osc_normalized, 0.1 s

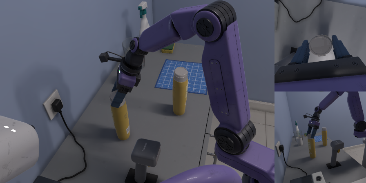R 469 256 209, 18 41 -89, 92 -40 0, 60. Camera -153 422 780, 70 -28 -66, -43 -90 -8

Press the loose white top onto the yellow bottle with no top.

[0.000, 0.000, 0.000, 0.002, -0.008, 0.001, -0.79]
